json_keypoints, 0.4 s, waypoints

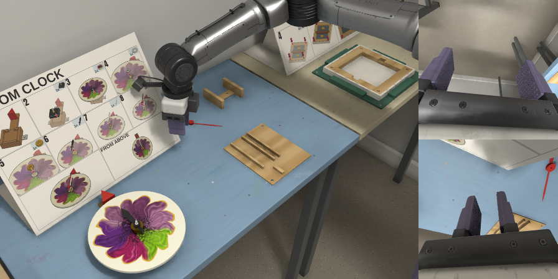R 389 -697 96, 0 0 -100, -80 -59 0, 27. L 447 -40 263, 0 0 -100, 0 -100 0, 94. Base. Camera 880 -57 798, -50 -54 -68, -74 68 1
{"right": {"points": [388.5, -696.7, 215.9, 407.7, -683.0, 96.0, 370.1, -710.8, 95.9]}, "left": {"points": [447.1, -39.4, 383.4, 447.1, -96.6, 263.4, 447.1, 17.4, 263.3]}, "base": [0.0, 0.0, 0.000]}

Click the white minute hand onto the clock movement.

{"right": {"points": [272.2, -792.7, 203.9, 285.0, -773.4, 83.9, 260.0, -812.8, 84.0]}, "base": [0.0, -0.2, 0.000]}
